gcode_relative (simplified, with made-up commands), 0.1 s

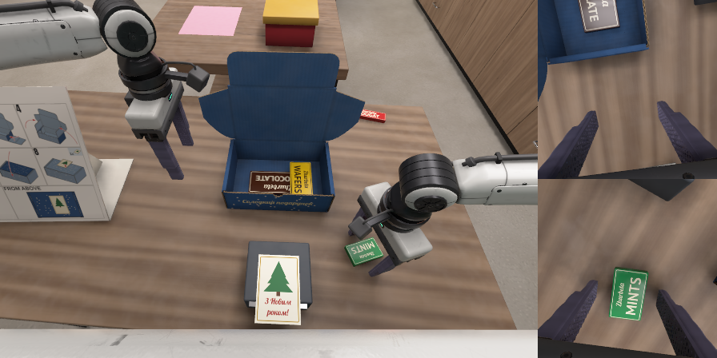R 328 -206 21, 0 0 -100, 96 29 0, 81. L 488 185 141, 0 0 -100, -100 4 0, 82. Base. Head 0 55. Camera 142 0 551, 57 0 -82, 0 -100 0

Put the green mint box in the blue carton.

T1 G91 G1 X0.2 Y-0.1 Z-1.9
